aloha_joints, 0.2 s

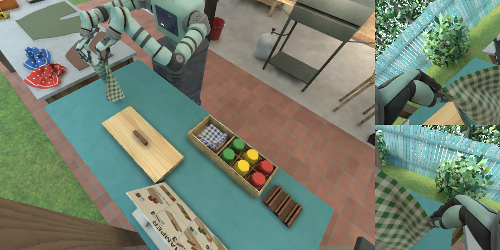R joints 68 45 -39 97 75 -84 97, 614 -83 1010, 6 48 -87, 99 -12 1, 0, tips 13 35 105, 18 42 105, 3 38 105. L joints 80 37 -32 97 85 -124 96, 599 96 1103, 11 -7 -99, -99 -1 -11, 0, tips 13 -35 104, 19 -45 105, 3 -40 104. Torso joints 220. Base. Camera 883 836 1646, -44 -33 -83, -68 73 7
[1.397, 0.645, -0.551, 1.685, 1.486, -2.166, 1.683, 0.00, 0.013, -0.035, 0.104, 0.019, -0.045, 0.105, 0.003, -0.040, 0.104, 1.195, 0.780, -0.686, 1.700, 1.314, -1.470, 1.697, 0.00, 0.013, 0.035, 0.105, 0.018, 0.042, 0.105, 0.003, 0.038, 0.105, 0.220, 0.000, 0.000, 0.000]

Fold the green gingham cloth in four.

[1.380, 0.631, -0.550, 1.674, 1.455, -2.164, 1.658, 0.00, 0.014, -0.046, 0.100, 0.017, -0.037, 0.102, 0.004, -0.038, 0.103, 1.272, 0.792, -0.725, 1.693, 1.355, -1.581, 1.689, 0.00, 0.014, 0.050, 0.100, 0.017, 0.032, 0.102, 0.004, 0.034, 0.103, 0.219, 0.000, 0.000, 0.000]
